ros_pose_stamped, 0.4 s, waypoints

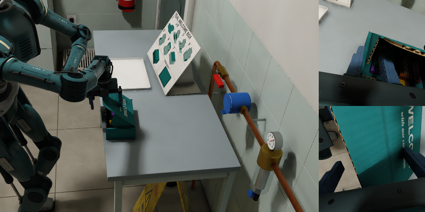R 427 -24 903, 9 1 -100, 99 13 9, 110. L 435 82 878, 89 13 -43, 17 -98 8, 28. Base. Camera 561 -1388 1948, 5 80 -60, 100 -1 7
right_pose: {position: {x: 0.4274, y: -0.0240, z: 0.9029}, orientation: {x: 0.660, y: 0.750, z: 0.034, w: 0.032}}
right_gripper: {position: 0.1098}
left_pose: {position: {x: 0.4346, y: 0.0824, z: 0.8781}, orientation: {x: -0.840, y: -0.095, z: -0.534, w: 0.014}}
left_gripper: {position: 0.0280}
base: {forward: 0.0000, left: 0.0000, turn_left: 0.000}

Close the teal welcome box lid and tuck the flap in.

right_pose: {position: {x: 0.4269, y: -0.0241, z: 0.9023}, orientation: {x: 0.660, y: 0.750, z: 0.032, w: 0.030}}
right_gripper: {position: 0.1096}
left_pose: {position: {x: 0.4020, y: 0.1068, z: 0.8937}, orientation: {x: -0.869, y: -0.093, z: -0.486, w: -0.016}}
left_gripper: {position: 0.0338}
